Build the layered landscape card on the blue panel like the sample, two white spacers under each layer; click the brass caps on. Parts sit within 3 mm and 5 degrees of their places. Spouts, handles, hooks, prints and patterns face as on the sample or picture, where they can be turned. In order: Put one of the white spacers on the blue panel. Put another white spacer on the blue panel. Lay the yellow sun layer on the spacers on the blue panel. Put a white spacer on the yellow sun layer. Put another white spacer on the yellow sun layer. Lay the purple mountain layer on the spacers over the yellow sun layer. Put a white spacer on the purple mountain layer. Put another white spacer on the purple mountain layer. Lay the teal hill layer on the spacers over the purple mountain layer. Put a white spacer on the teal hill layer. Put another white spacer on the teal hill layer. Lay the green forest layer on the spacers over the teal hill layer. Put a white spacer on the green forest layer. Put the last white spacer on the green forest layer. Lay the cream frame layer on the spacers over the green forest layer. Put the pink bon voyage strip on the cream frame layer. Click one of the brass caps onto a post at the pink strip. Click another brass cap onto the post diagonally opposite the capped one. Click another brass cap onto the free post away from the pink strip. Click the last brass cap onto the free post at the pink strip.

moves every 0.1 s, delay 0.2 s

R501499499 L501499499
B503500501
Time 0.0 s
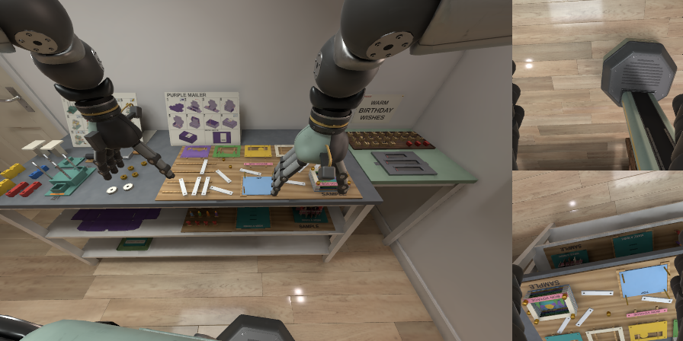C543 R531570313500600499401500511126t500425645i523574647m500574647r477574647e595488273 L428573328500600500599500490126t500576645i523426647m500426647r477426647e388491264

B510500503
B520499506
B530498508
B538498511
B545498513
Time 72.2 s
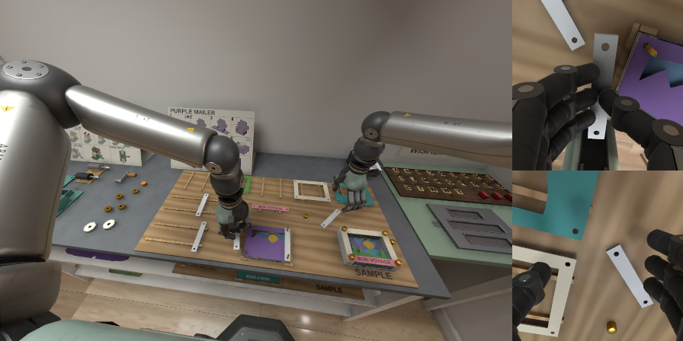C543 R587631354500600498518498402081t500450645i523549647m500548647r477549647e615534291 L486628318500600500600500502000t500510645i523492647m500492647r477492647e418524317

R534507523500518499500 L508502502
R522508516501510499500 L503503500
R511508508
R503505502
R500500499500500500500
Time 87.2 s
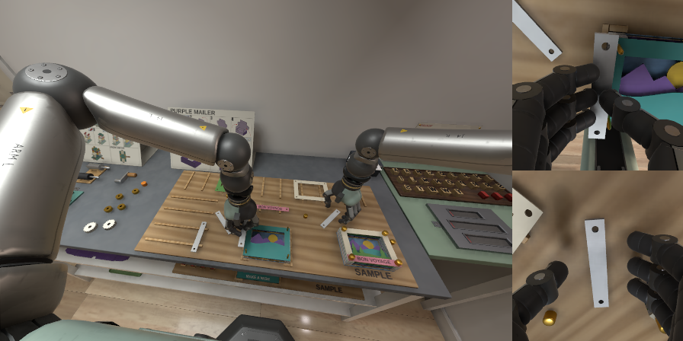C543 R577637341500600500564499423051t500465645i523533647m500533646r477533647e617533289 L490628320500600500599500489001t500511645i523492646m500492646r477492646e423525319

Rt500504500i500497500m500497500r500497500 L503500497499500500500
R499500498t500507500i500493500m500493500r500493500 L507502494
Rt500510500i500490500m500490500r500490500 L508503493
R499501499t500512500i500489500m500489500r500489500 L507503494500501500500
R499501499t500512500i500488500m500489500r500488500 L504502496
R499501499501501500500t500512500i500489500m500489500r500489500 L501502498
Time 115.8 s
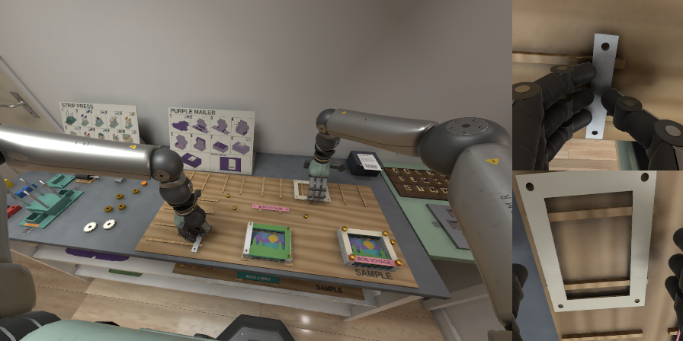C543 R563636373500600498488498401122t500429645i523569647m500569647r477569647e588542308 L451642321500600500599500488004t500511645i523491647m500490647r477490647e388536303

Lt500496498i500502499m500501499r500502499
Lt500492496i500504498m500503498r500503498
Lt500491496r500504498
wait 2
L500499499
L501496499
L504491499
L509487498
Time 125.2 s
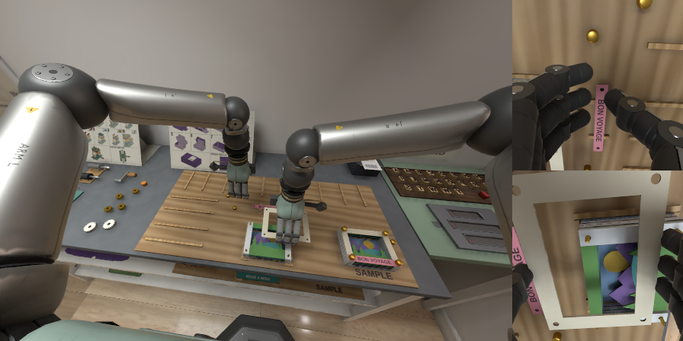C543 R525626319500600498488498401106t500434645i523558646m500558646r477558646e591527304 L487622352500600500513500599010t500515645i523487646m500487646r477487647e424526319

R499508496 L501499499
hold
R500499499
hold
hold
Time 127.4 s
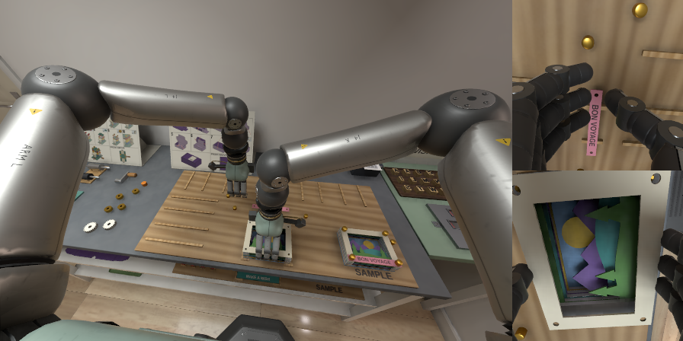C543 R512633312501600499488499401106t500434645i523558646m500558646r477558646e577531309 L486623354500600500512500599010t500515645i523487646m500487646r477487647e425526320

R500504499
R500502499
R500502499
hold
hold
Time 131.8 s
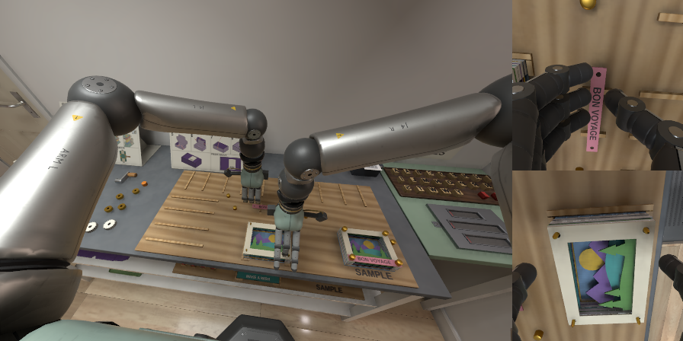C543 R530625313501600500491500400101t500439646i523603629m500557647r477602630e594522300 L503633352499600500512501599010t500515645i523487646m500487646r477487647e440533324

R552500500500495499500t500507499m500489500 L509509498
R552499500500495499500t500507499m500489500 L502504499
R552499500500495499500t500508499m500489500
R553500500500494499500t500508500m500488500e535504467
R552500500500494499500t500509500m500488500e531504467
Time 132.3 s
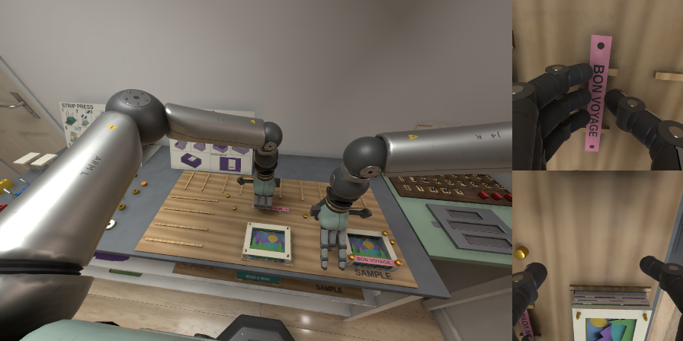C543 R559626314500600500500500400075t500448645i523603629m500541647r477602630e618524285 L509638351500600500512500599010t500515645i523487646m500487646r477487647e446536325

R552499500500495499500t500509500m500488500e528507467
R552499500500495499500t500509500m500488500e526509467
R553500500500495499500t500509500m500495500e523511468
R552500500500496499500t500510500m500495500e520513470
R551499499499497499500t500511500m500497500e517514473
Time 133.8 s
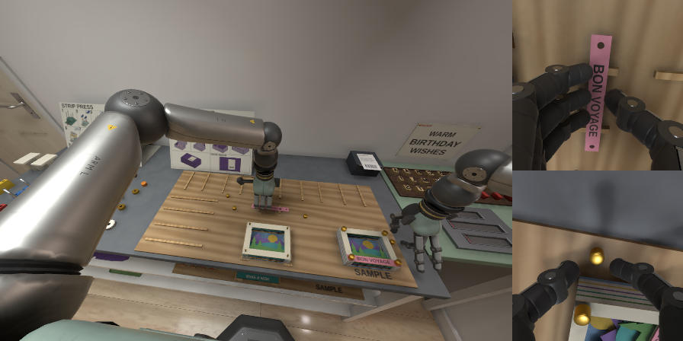C543 R619636315500600500515500401022t500476644i523602629m500516645r477598633e642539251 L508638351500600500512500599010t500515645i523487646m500487646r477487647e445536325

hold
Rt500501500 L499499499
hold
R498499500 L498499499
Rr500504496 L497499499
R498498499
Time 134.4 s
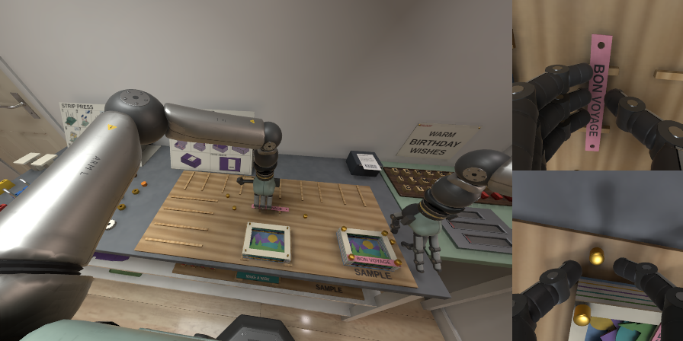C543 R619636315500600500515500401026t500477644i523603629m500521646r477597634e642539251 L508638351500600500512500599010t500515645i523487646m500487646r477487647e445536325

hold
hold
Rr500504497 L500505499
L500511499
L499511499
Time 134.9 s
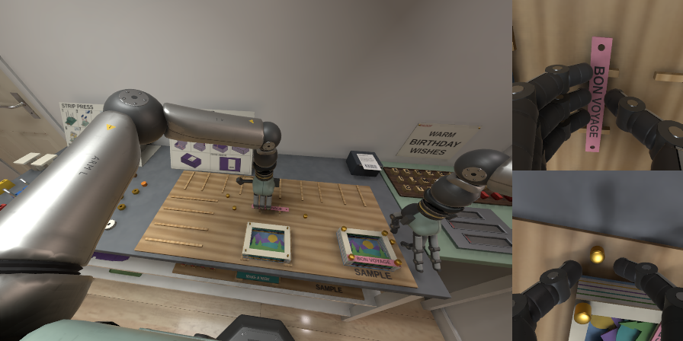C543 R619636315500600500515500401026t500477644i523603629m500521646r477597634e642539251 L508639351500600500512500599010t500515645i523487646m500487646r477487647e445537325

Rr500504496 L499506500
R499499499
Rr500504497 L499501499
Rr500502498
Rr500504497
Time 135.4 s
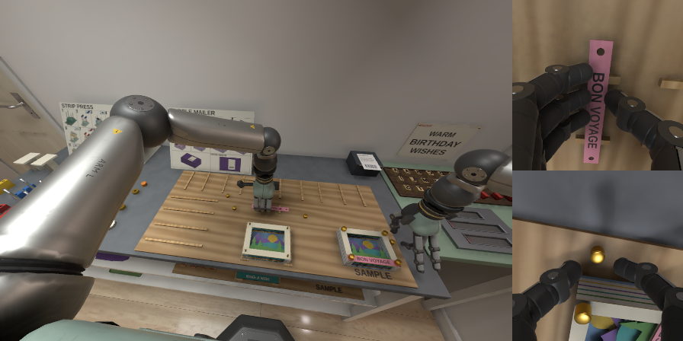C543 R619636315500600500515500401026t500477644i523603629m500521646r477599632e642539251 L508642351500600500512500599010t500515645i523487646m500487646r477487647e445539325

Rr500502498
Rr500501499
Lt500497500i500501500m500501500r500502500
Rr500502498 L499500499t500494500i500504500m500504500r500505500
Lr500505500
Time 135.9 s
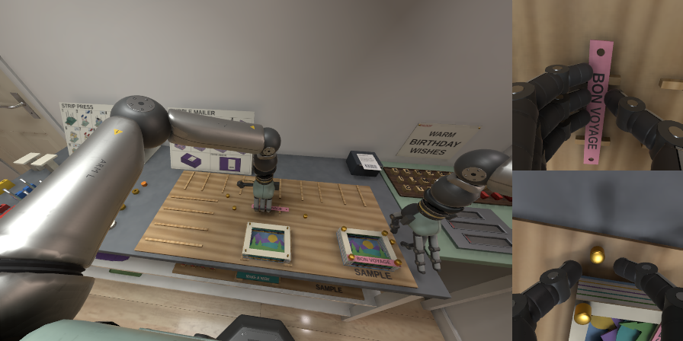C543 R619636315500600500515500401026t500477644i523603629m500521646r477601631e642539251 L508643351500600500512500599010t500515645i523487646m500487646r477488647e445539325

L499500498t500494500i500505500m500505500r500505500
Lt500495499i500505500m500505500r500500499
L498501499i500505500m500505500r500499500
Li500501499m500501499r500502499
Lt500494497i500502498m500502498r500505499
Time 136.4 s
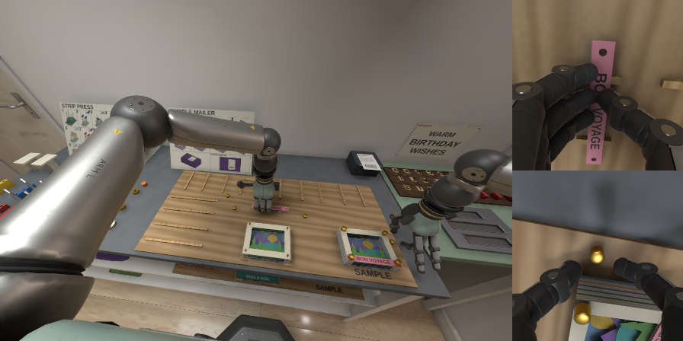C543 R619636315500600500515500401026t500477644i523603629m500521646r477601631e642539251 L508643351500600500512500599000t500509646i523491647m500491647r477491646e445539325

Lt500491496i500504498m500504498r500506499
Lt500491496r500506498
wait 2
L499500499
hold
L499499499
L498496499
L498487498
L498478494
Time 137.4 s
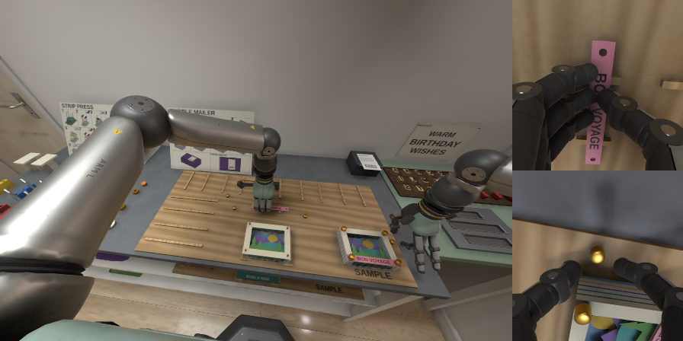C543 R619636315500600500515500401026t500477644i523603629m500521646r477601631e642539251 L508642351500600500512500599000t500509645i523491647m500491647r477491647e445539325

L498472484
L495472472
L494477460e486482495
L492483451e489477493
L491488447e490482494
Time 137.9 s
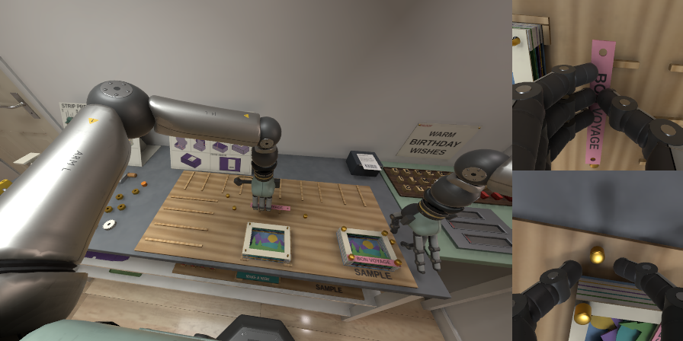C543 R619636315500600500515500401026t500477644i523603629m500521646r477601631e642539251 L507629340500600500512500599000t500509645i523491647m500491647r477491647e439530323

L491492445e492490496
L491495447e495496498
L491496448e500496498
L492499454500500501500
L494504462
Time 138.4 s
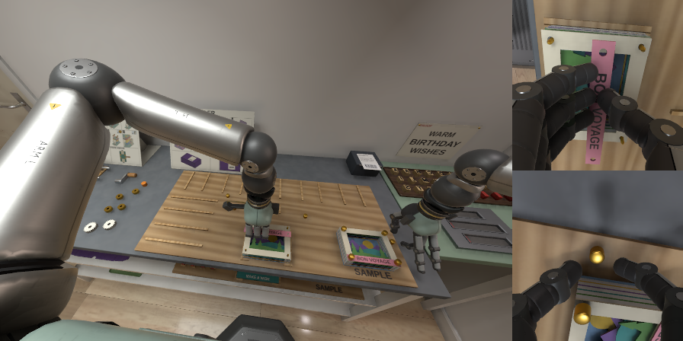C543 R619636315500600500515500401026t500477644i523603629m500521646r477601631e642539252 L503625311500600500512500599000t500509645i523491647m500491647r477491647e435524321

L496510475
L498513487
L499509495499500500500
hold
hold
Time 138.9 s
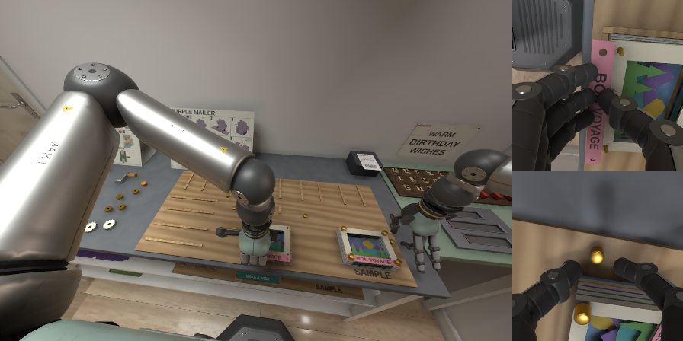C543 R619636315500600500515500401026t500477644i523603629m500521646r477601631e642539252 L501629299500600500512500599000t500509645i523491647m500491647r477491647e438526322

hold
R497504499 L500501504500500499500
R496509499 L502502509
R497511499 L503503510500500499500
R498511499 L503502508500501499500
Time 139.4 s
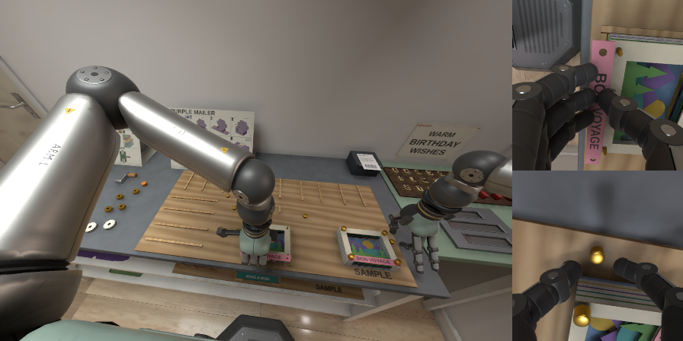C543 R618638315500600500515500401026t500477644i523603629m500521646r477601631e642539252 L502630301500600500512500599000t500509645i523491647m500491647r477491647e438527323

R499509499 L501502504
R499506499e500508503 L500502500
R499503499 L500505499
R499501499 L499507499
L499506499
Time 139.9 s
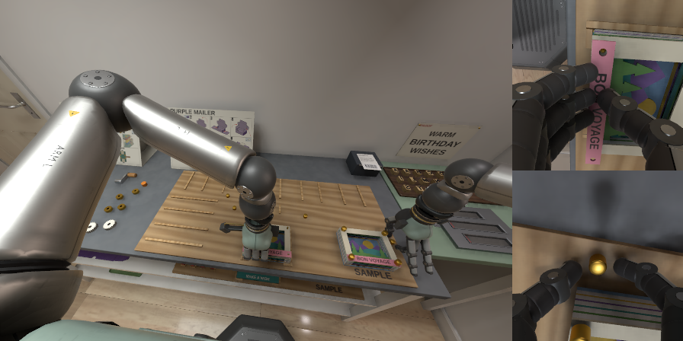C543 R618643315501600500515500401026t500477644i523603629m500521646r477601631e642542253 L503632303501600500512500599000t500509645i523491647m500491647r477491647e438529323

L499504499
R499499499
hold
hold
L499500500
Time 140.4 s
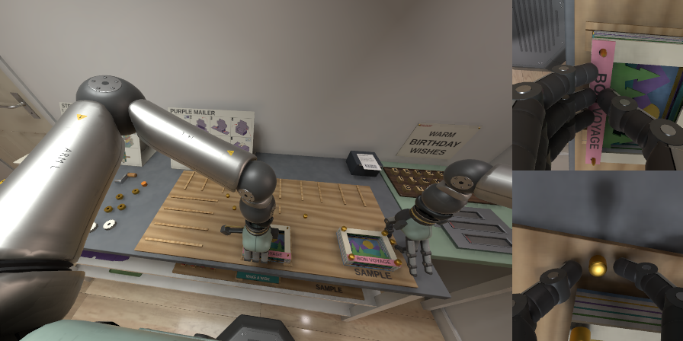C543 R618643315500600500515500401026t500477644i523603629m500521646r477601631e642542253 L503634303501600500512500599000t500509645i523491647m500491647r477491647e438530323

hold
Rt500502500m500497500r500502498 Lt500492496i500503498m500503498r500505498
Rt500504500m500496500 L499499499t500499498i500499499m500499499r500500499
Rm500496500 Lt500506499i500495499m500495499r500495499
R500499499t500504500m500496500 Lt500509500i500493500m500493500r500493500
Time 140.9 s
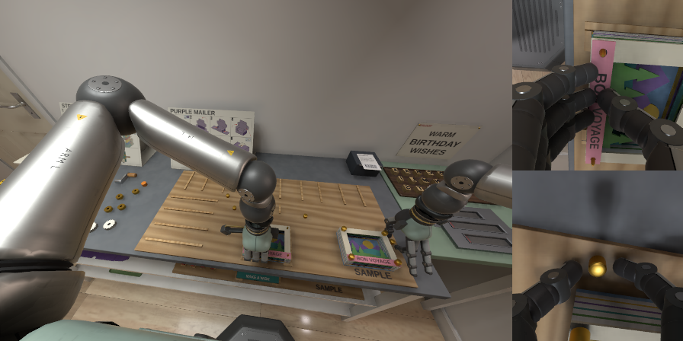C543 R618643315500600500515500401023t500479644i523603629m500519646r477600631e642542253 L503634304501600500512500599000t500509645i523491646m500491647r477491647e438530323

Rt500504500m500496500 L499497499r500493500
Rt500504500m500496500 L499494499
Rt500504500m500496500 L499493499
Rt500499500m500499500
Rt500508497i500498502m500486494r500501499
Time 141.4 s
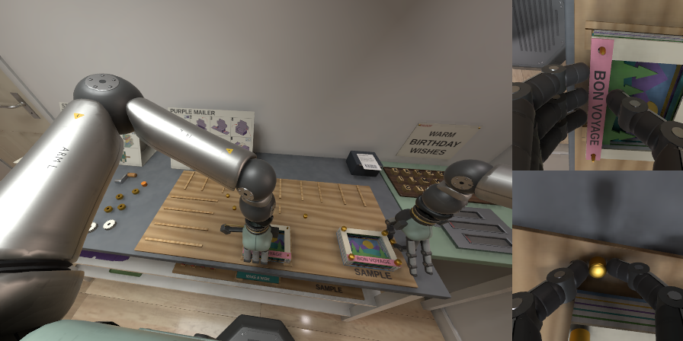C543 R618643315500600500515500401014t500484645i523603629m500515647r477600631e642542253 L503632304501600500512500599016t500517645i523484646m500484647r477484646e438529323

Rt500517492i500495504m500473486r500498501
Rt500525487i500492506m500465478r500495504
Ri500494505m500467480r500494505
Ri500494505m500466479r500495503
Ri500493505r500497502
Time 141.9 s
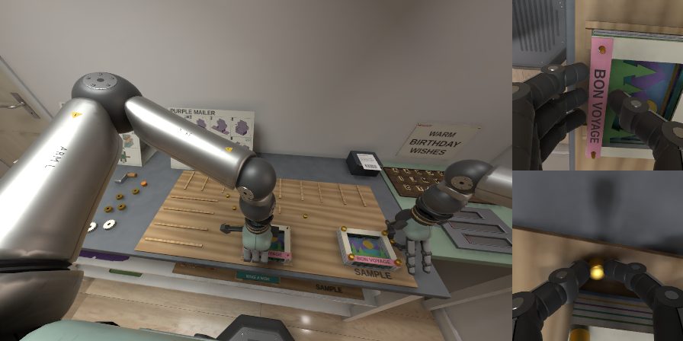C543 R619643315500600500515500401009t500486644i523596634m500512645r477593637e642542253 L503632304501600500512500599016t500518645i523484647m500484647r477484646e438529323

Rr500498502
Ri500495503r500495503
Ri500494503r500497502 L499498499
Ri500494504r500499500 L499497499
Ri500494503 L499496499
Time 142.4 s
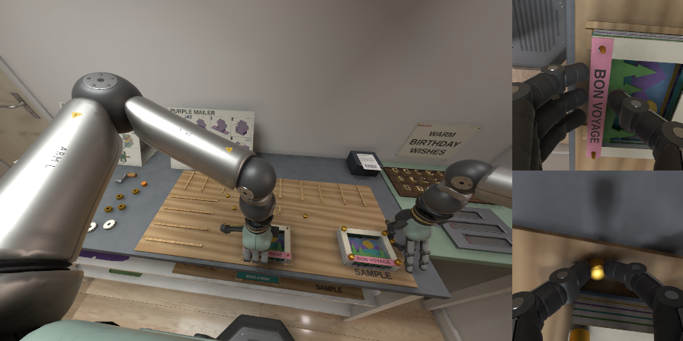C543 R618643315500600500515500401009t500486643i523588640m500512645r477585642e642542253 L503632303501600500512500599016t500518645i523484647m500484647r477484646e438529323

hold
hold
Ri500497501
Ri500496502
Lt500502501i500497501m500498501r500497501
Lt500515505i500477505m500485504r500480505
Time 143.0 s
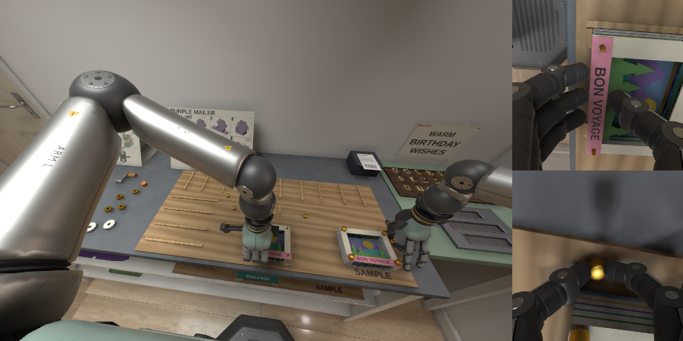C543 R618643315500600500515500401009t500486643i523580644m500512645r477584643e642542253 L503631303501600500512500599016t500518645i523484647m500484647r477484646e438529323

Lt500535506i500447501m500465505r500448501
Lt500550500i500426486m500451500r500426486
Lt500546495i500438479m500457495r500437479
hold
Lt500515495i500485489r500485489
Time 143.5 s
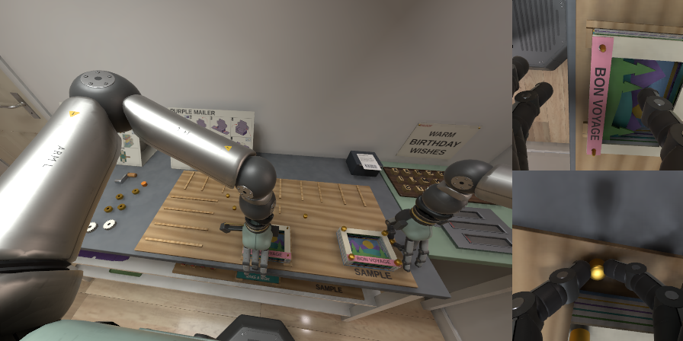C543 R618643315500600500515500401009t500486643i523578645m500512645r477584643e642542253 L503631303501600500512500599105t500560650i523413641m500438650r477414641e438529323

Lt500507498i500494495m500496499r500493495
Lt500503499m500498500
R499495499 L498496501t500498499m500504500
R499485499 L497489503t500493500m500508500
R498474500 L492486512t500491500m500511500
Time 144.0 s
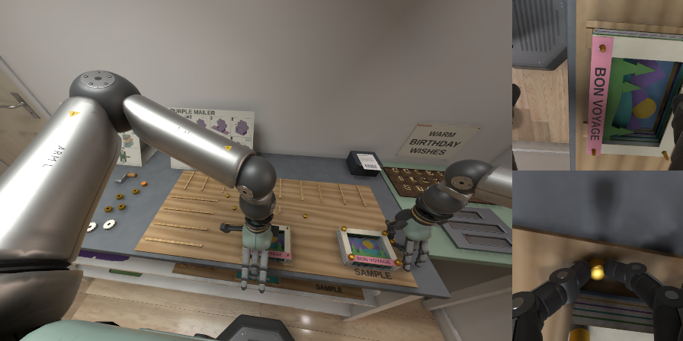C543 R619643315500600500515500401009t500486643i523578645m500512645r477584643e642542253 L503631303501600500512500599126t500575645i523398630m500426646r477397629e438529323

R498465499500501500500 L484489527t500490500m500510500e476492495
R493463498500502500500 L478496539t500491500m500510500e472497495
R484465498500503500500 L476502545t500492500m500511500e473504497
R471474496499503500500 L475506547500499500500t500493500m500511500e478505497
R458486494500503500500 L475508547t500494499m500511500e483504497
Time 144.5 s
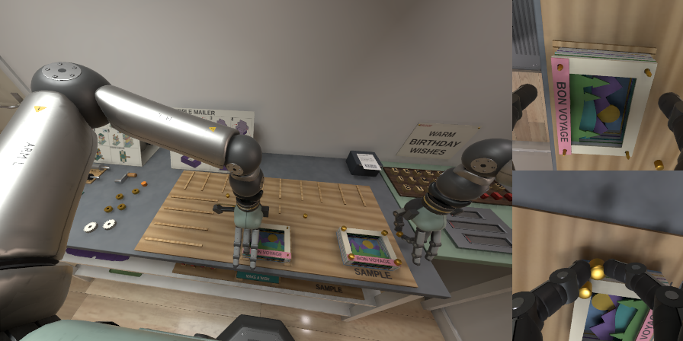C543 R616627315500600501513501401009t500486643i523578645m500512645r477584643e643539250 L496627318501600500512500599102t500562646i523398630m500442647r477397629e428525321

R451496492500504500500 L475507547t500493499m500511500
R448500492500505501500e489489524 L475506547t500493499m500512500
R447501492500505501500e486488528 L475507547t500492500m500505500
R446501491500505501500e483490531 L475507547t500491500m500505500
R446501491500505501500e480490533 L475507545501499500500t500491500m500503500
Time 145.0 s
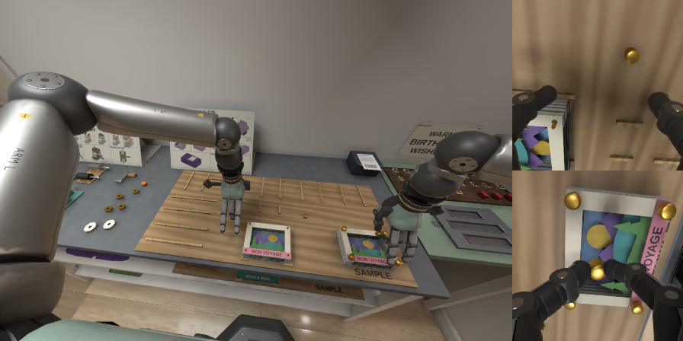C543 R590623311500600500504500400009t500486643i523578645m500512645r477584643e638532261 L481632346500600499512501599074t500552645i523398630m500460647r477397629e418529319

R448501492500505501500e476490535 L478507540t500491500
R448501492501505501500e472491536 L484508531t500501500m500504500
R448501491501505501500 L491510518t500492499i500502501m500517497r500503502
R447501491500504501500 L495509508t500498500i500500499m500501500r500500499
R447501491500504501500 Lt500495500i500499499m500496500r500499499
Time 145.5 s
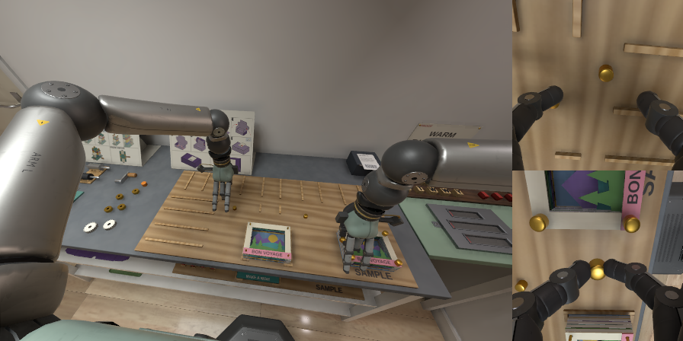C543 R565624307501600500496500400009t500486643i523578645m500512645r477584643e627527275 L471636365500600499511501599063t500544645i523398630m500464647r477398629e419532320

R448501491500504501500e458495534
R447501490500503501500e453497533
R450502491e455500529
R456503492500501501500e459501523
R467505494
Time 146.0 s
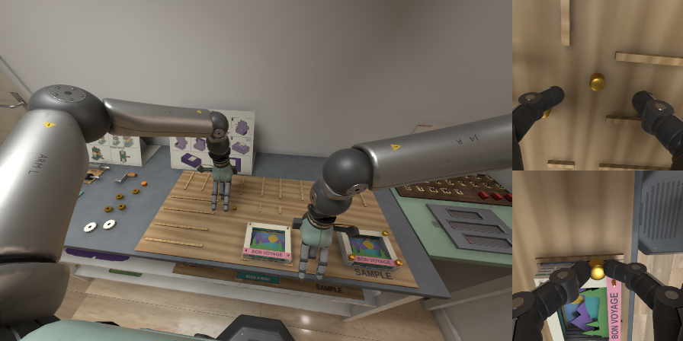C543 R534625301501600500489500401009t500486643i523578645m500512645r477584643e600524298 L470638366500600500511500599058t500539645i523397629m500463646r477397629e420533321

R480508496
R492507498
R499503498
hold
L500499499
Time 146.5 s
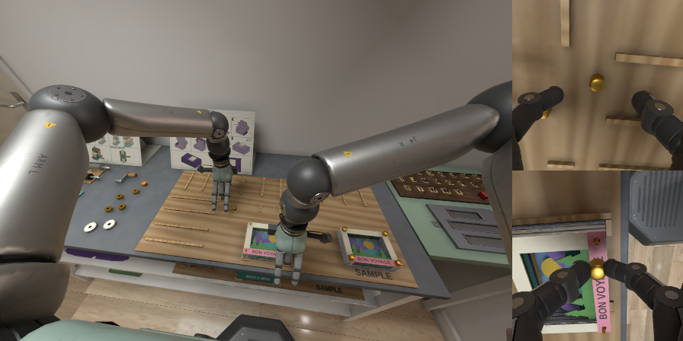C543 R524628300501600500488500401009t500486643i523578645m500512645r477584643e589526304 L470638366500600500511500599058t500539645i523397629m500463646r477397629e420533320

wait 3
R501500499 L501499499
hold
hold
R501499499
hold
Lt500499500m500501500
R504501499 Lt500495500m500505500
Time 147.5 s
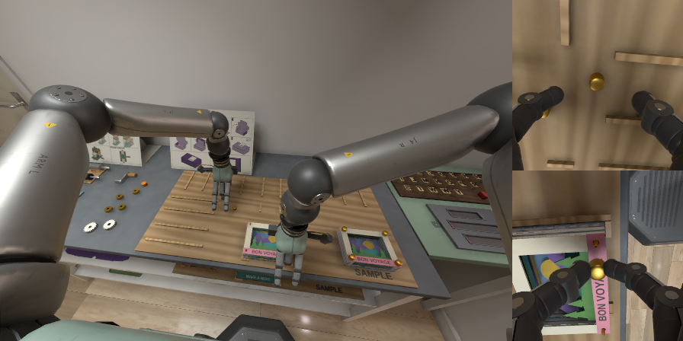C543 R524628300500600500489500401009t500486643i523578645m500512645r477584643e590526304 L470638367500600500511500599058t500539645i523397629m500463646r477397629e420533321

R507502498 L501500499t500492500m500508500
R508502498 L501501499t500489500m500511500
R508502498 Lt500488500m500511500
R505502498 L500501499t500497499m500504499
R502502499 L500502499t500489497i500504503m500516496r500504503
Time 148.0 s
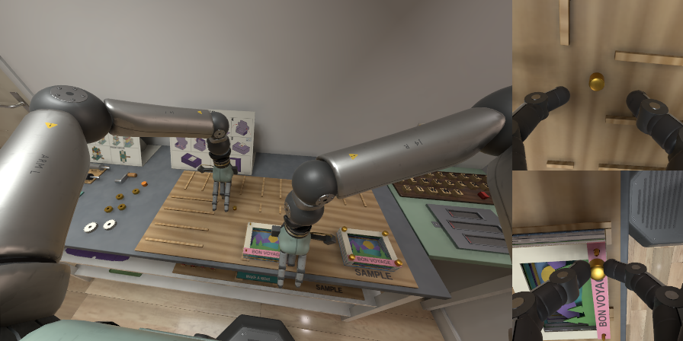C543 R527629300500600500488500401009t500486643i523578645m500512645r477584643e593527303 L471638367500600500511500599042t500531645i523397629m500472646r477397629e420534321

L500502499t500497500i500501500m500501501r500500501
R500501499 L500502499t500498500i500499499m500501500
R500503499 L500502498t500489497i500502502m500514495r500502502
R500504499 L500503498t500499501i500498499m500499501r500499499
R500503499 L500506499t500495499i500501501m500507499r500501501
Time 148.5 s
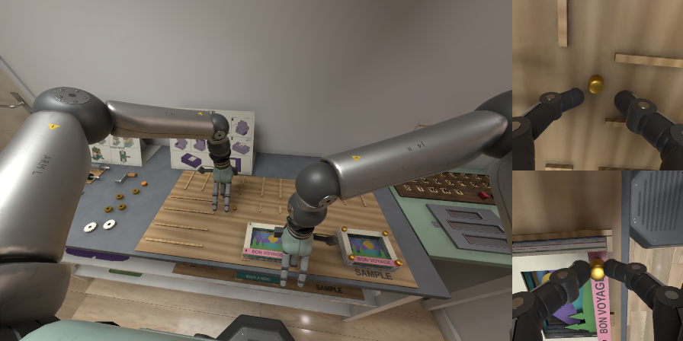C543 R528630299500600500488500401009t500486643i523578645m500512645r477584643e593528303 L471640367500600500511500599027t500524644i523399630m500480646r477399630e420534321

R500503499 L500509499t500504502i500498498m500492503r500498498
L500509499i500499499
L500506499t500503501
Rt500518491m500472483 L500504499
Rt500516492m500476485 L498502500
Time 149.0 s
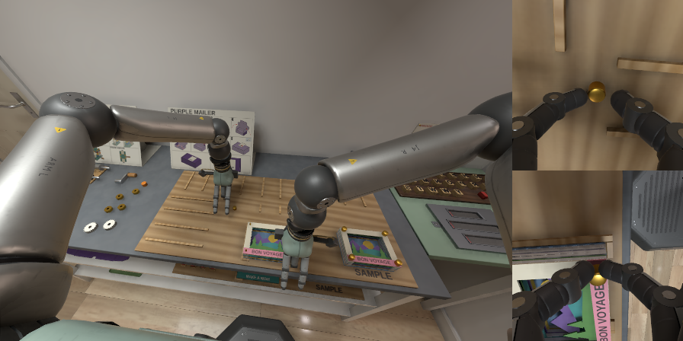C543 R529632299501600500488500401000t500493640i523578645m500502641r477584643e593529303 L470644366500600500511500599023t500522645i523398629m500481646r477398629e420537322

L498501499
hold
Rt500516492m500475483
Rt500491504i500525484m500505504r500519486
R496500499m500511504
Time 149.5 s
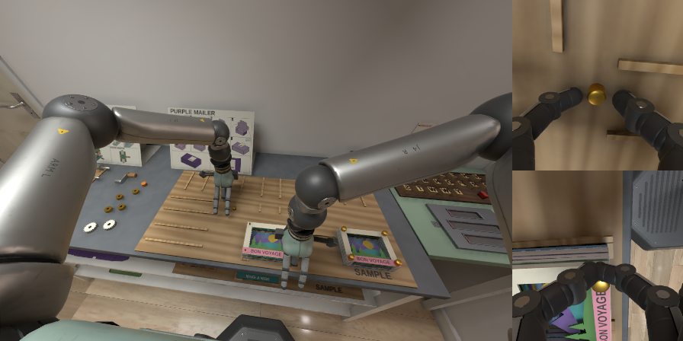C543 R529632300501600500488500401000t500493641i523578645m500503642r477584643e593529303 L470645367500600500511500599025t500522645i523397629m500480646r477398629e420538322

R498500499t500489504i500518487m500514504r500517487
R502500499t500489503i500507494m500516503r500507494 Lt500502501
R505500498t500491501m500514502
R506499498t500496500m500505500
R505499498t500499500m500500499
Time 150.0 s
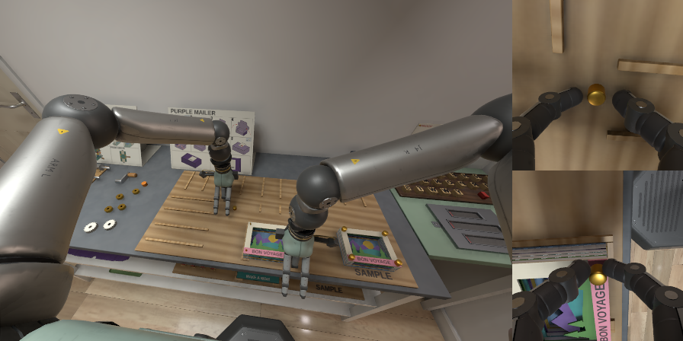C543 R530633299500600500488500401017t500482645i523601630m500517647r477602630e595530303 L471645367500600500511500599025t500522645i523397629m500480646r477398629e421538322

R503499499t500501500m500498500
hold
hold
hold
Lt500502501
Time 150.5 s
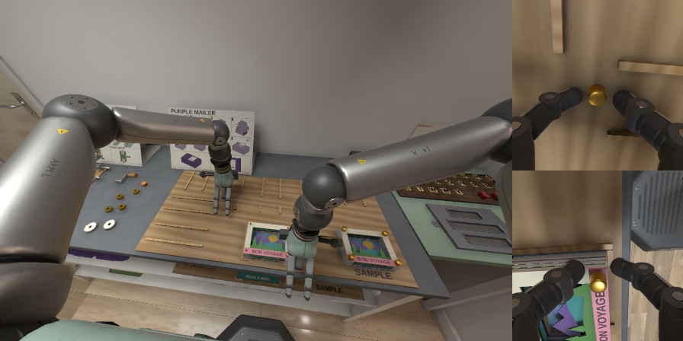C543 R531632299500600500488500401021t500480645i523603629m500518647r477603629e596530302 L471645367500600500511500599025t500522645i523397629m500480646r477398629e421538322

R500499499 Lt500500501m500501500
R499496499 L498501499t500496500m500504500
R498493499 L497500499t500495500
R495491500 Lt500495500m500504500
R492490500 Lt500495500m500504500
R491492500 Lt500495500m500504500
R492496499 Lt500494499m500505500
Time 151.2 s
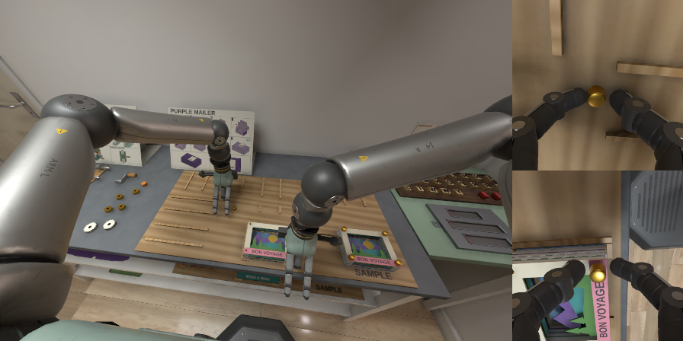C543 R529629299500600500489500401021t500480645i523603629m500518647r477603629e595527302 L470644367500600500511500599017t500519645i523397629m500484646r477398629e420537322

Lt500494499m500505500
R499499499 Lt500497499m500503499
L500501498t500494497i500503503m500509496r500502502
Lt500490496i500506505m500514493r500505504
R500500499t500502500m500498500 Lt500488495i500506505m500515493r500506505
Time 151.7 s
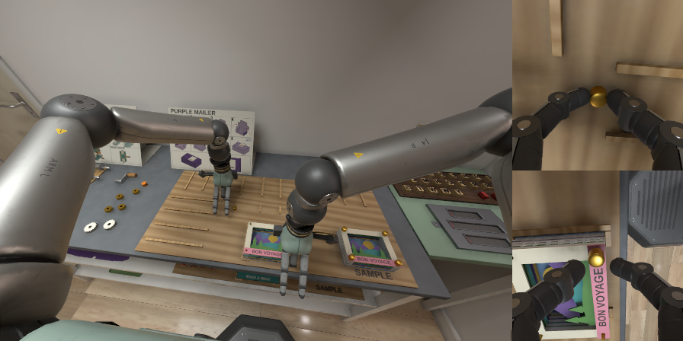C543 R527628299500600500489500401021t500480645i523603629m500518647r477603629e593527303 L470644367500600500511500599012t500517645i523397629m500487647r477398629e420537322

Rt500506500m500495500 Li500506505r500506505
Rm500495500 Li500506505r500506505
Rt500506500m500495500 Li500506505r500507505
Rt500506500m500495500 Li500507505r500507504
Rt500506500m500495500 Lt500489496r500507504
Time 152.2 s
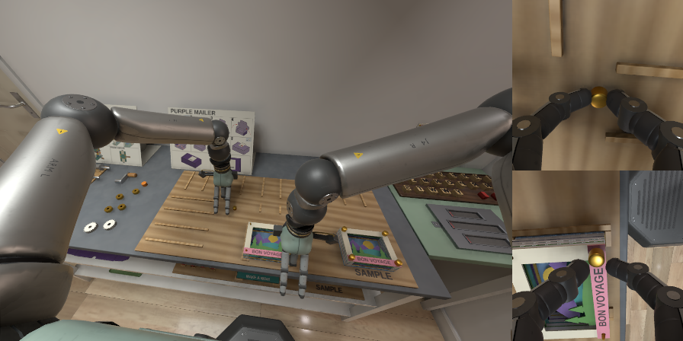C543 R527628299500600500489500401011t500485645i523603629m500513647r477603629e593527303 L470645367500600500511500599011t500516645i523407637m500488646r477407637e420537322

Rt500506500m500494500 Lr500507504
Rt500506500m500494500 Li500502501r500507504
Rt500503499m500496499
R500500499t500513494i500497502m500481490r500498502 Li500502501r500506503
Rt500519490i500494505m500472484r500494505 Li500503502r500505503
